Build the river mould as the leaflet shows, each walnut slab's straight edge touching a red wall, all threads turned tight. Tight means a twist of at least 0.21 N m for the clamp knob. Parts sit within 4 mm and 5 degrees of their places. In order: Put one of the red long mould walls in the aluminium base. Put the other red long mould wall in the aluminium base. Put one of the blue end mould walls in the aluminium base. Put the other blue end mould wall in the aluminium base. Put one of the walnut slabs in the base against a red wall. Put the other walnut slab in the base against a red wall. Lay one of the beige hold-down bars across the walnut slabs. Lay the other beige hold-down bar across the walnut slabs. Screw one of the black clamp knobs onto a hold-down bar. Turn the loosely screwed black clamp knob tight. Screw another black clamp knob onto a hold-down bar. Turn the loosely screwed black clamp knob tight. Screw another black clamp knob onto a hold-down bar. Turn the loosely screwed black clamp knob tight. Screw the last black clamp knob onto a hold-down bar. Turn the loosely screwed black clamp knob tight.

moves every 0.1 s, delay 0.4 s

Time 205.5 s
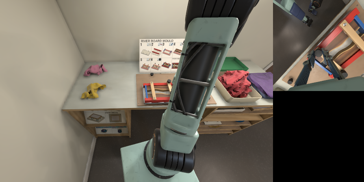C550 R568643360500600500413500550028e537508309

R499500500500558500500
R499500501500558499500e479506508
R499500501500558499500
R499500501500559500500
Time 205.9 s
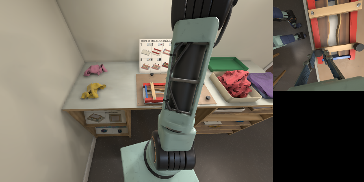C550 R568643360500600500495500600028e531509312

R499500501501558500500
R499500501501558499500
R499500501500559499500
R499500501500559500500
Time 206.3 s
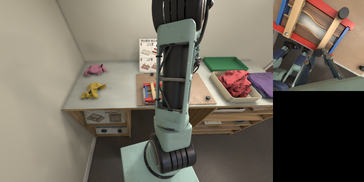C550 R568642360500600500575500566028e523512316

R499500501500554499500
R499500501500534499500
R499500500500513500500
hold
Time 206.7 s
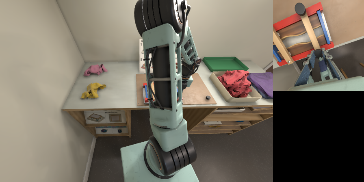C550 R568642360500600500600500494028e515516320

hold
R498500499500501500516
hold
R499500499
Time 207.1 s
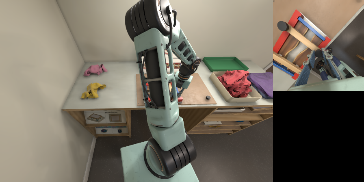C550 R568642360500600500584500446028e509519323

hold
R501498500
R500489500
R501479500500499500500
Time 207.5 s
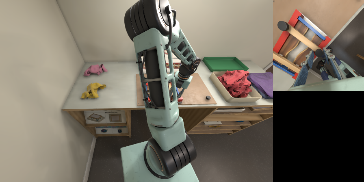C550 R568642360500600500584500445044e509519323

R505468500500495500500
R512464501500489500500
R526472503499476500500
R541484504499464500500
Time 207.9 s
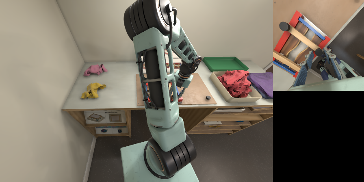C550 R568639360500600500584500445044e509518321

R549499505499457501500
R551507505500454500500
R551511506500454500500
R551511506500454500500
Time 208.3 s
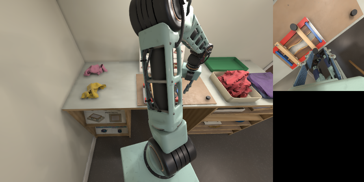C550 R576626361501600500595499470044e513513316

R551512506501454500500
R551512506501454500500
R551512505501453499500
R551512506501453499500
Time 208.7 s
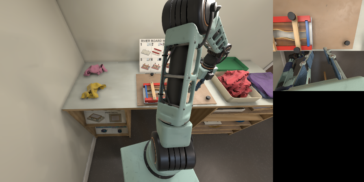C550 R598629364499600499593501537044e531516322

R548514505501456499500
R543517505501460500500
R532523504501470500500
R521528503501481499500
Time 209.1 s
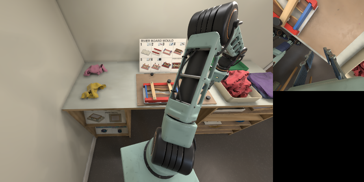C550 R621634367499600499546501589044e551524327

R510526502501490499500
R503520501
R500511500
R499504500500500499500
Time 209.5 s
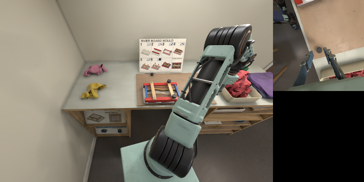C550 R638643369499600500495500600044e569535328

hold
hold
R501504499
R501509499
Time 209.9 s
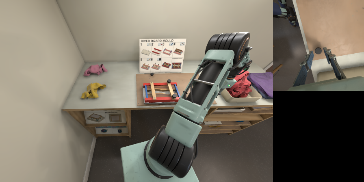C550 R639650369499600500489500599044e573540329

R502511499
R502509500
R501508500
R500509500
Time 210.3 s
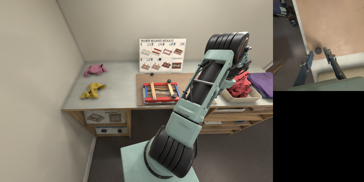C550 R640651369500600500489500599044e573540330

hold
hold
R500499500500500500475
R500500500
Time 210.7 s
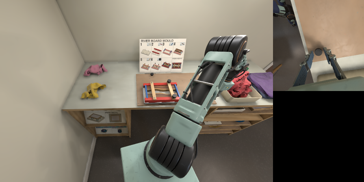C550 R640655369500600500489500599044e574542330

hold
hold
hold
hold
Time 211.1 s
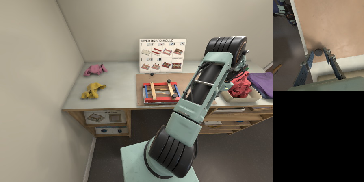C550 R640656369500600500489500599037e574543331

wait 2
R500489500
R500476500
R499464500
R497459500500497500500
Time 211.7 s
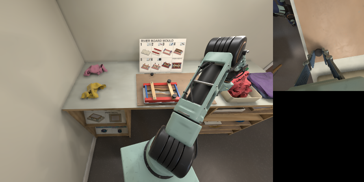C550 R640656369500600500489500599028e574543331

R488458499500487500500
R477462498499476500500e479471488
R464472497499462500500e475469485
R454486496499452501500
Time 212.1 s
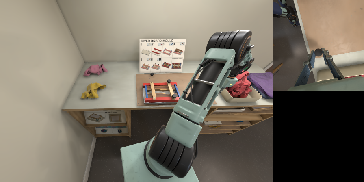C550 R640645369500600500488500599028e572538329

R449495496499446501500
R448498496499445500500
R448499496499445500500
R449499496499445501500
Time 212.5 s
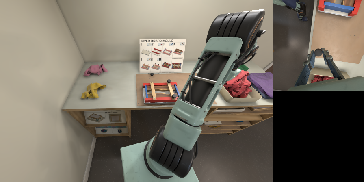C550 R628631367501600501446500584028e564526322

R449500496499445501500
R449500497499445501500
R449499497499446501500
R448499496499445501500
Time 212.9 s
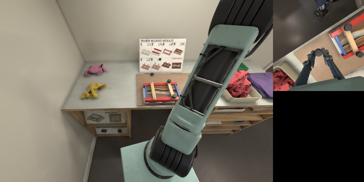C550 R605630365501600501401501515028e554514312

R448499496500445501500
R448499496500445501500
R448500496500445501500
R449500496499445501500
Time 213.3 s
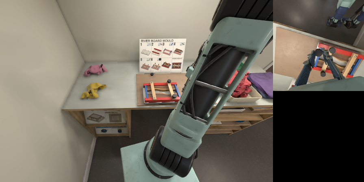C550 R582629363501600500423500436028e547507303

R449499496499446500500
R449500496500446500500
R452505497500449501500
R460512497499457501500
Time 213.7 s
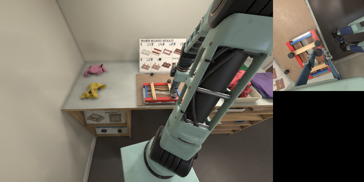C550 R559629361500600500498500400028e542503296

R476517498500474501500
R489519500500489501500
R497512500500497501500
R500504500
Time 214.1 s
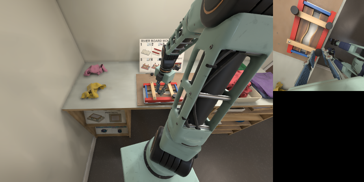C550 R540630359501600500564500423028e537502294

hold
hold
hold
hold
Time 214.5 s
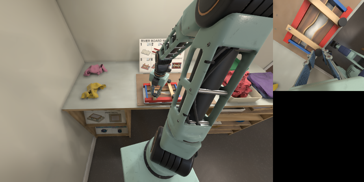C550 R532637359500600500582500442028e538503298

R501501500500493500500
R501503499500485500500
R501504499500482500500
R500503499500482500500
R500503499500483500500
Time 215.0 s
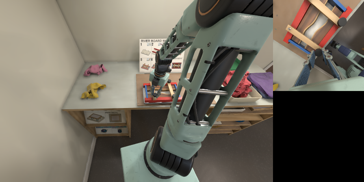C550 R533637359500600500581500442028e538503298

R500505499500484500500
R500507500500490500500
R500507500
R500505500
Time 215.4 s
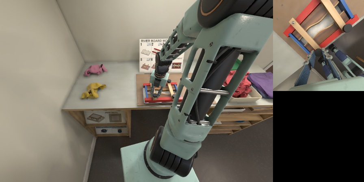C550 R533638358500600500593500464028e539504299

hold
hold
R500501500
R500498500
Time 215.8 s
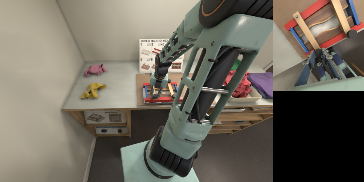C550 R533640358500600500598500478028e541505301

hold
R500497500
hold
hold
R500502500
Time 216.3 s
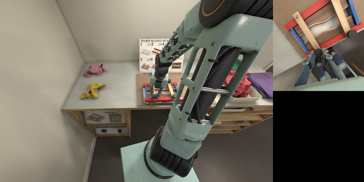C550 R533640358500600500598500478028e541504300

R500505500
R500504500
hold
hold
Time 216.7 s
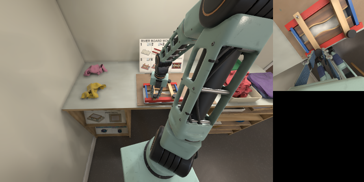C550 R533639358500600500598500478028e540504300

R500503500500525500500
R500503500500550500500
R500503500500559500500
R500503500500559500500
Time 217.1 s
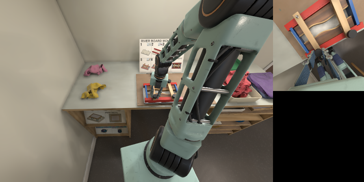C550 R533640358500600500598500478028e541505301

R500502500500559500500
R500502500500559500500
R500502500500559500500
R500502500500559500500
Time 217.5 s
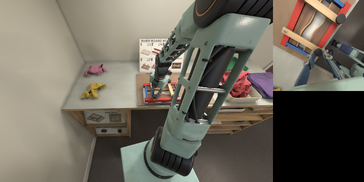C550 R533640358500600500569500427028e537504301

R500502500500560500500
R500502500500560500500
R500502500500560500500
R500502500501560500500
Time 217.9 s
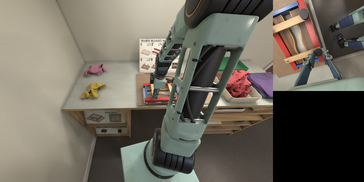C550 R533640358500600500498500400028e533504301

R500502499500559500500
R500502499500560500500
R500502499500560500500
R500502499500559500500
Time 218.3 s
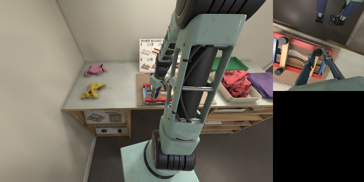C550 R533640358500600500420500440028e529504301

R500502499500559500500
R500502500500559500500
R500502500500559500500
R500502500500559500500
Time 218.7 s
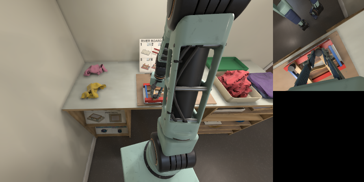C550 R533640358500600500407500536028e525504301

R500502500500559500500
R500502500501560500500
R500502500501560500500
R500501500500560500500
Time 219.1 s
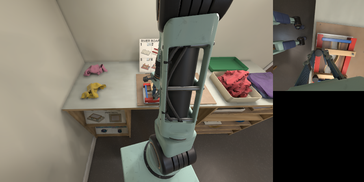C550 R533640358500600500470500595028e520505302

R500501500500559500500
R500501500500560500500
R500501500500560500500
R500501500500554499500
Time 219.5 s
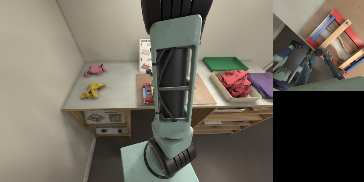C550 R533640358500600500556500583028e514506303

R500501500500534499500
R500501500500512500500
hold
hold
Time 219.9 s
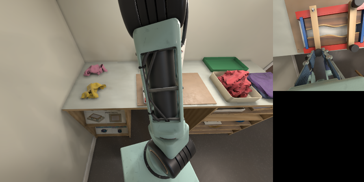C550 R533641358499600500600501508028e507508303

R500501500500500500510
R500501500500500500509
hold
hold
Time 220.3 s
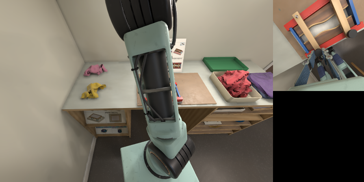C550 R533641358500600500597500478028e504509304

R500500500500486500507
R500500500500463500500
R501500500500447500500
R500500500500441500500
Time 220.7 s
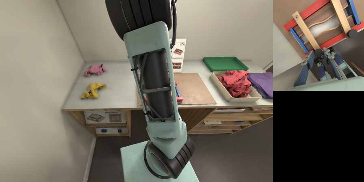C550 R533641358500600500597500478037e504509304

R500500500500441500500
R500500500500441500500
R500500500500442500500
R500500500500442500500
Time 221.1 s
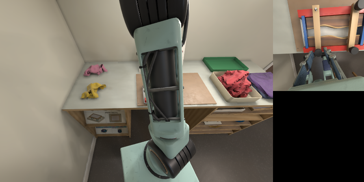C550 R533641358500600500593500536044e508507303

R500500500500441500500
R500500500500442500500
R500500500500442500500
R500500500499442500500
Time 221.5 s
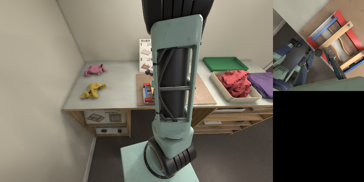C550 R533641358500600500540500591044e515505303

R500500500499442500500
R500500500500441500500
R500500500500442500500
R500500500500442500500
